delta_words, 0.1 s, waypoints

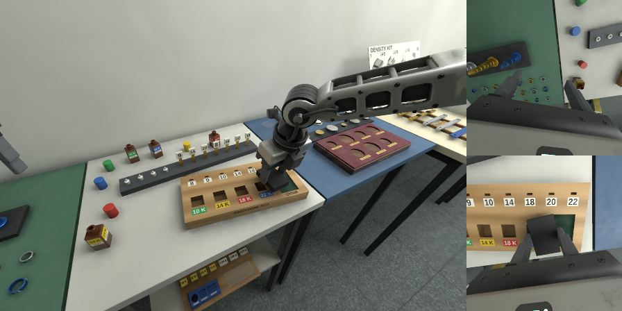R 103 347 350, -9 98 17, 87 -1 49, 49. L -452 238 260, 0 100 0, 100 0 4, 85. Base. Camera 1240, 0 63 78, 100 0 0

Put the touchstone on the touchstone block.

R right 32 down 3 away 10 tipaway 1 cw 11 close 6 L up 1 tipaway 0 B501500500
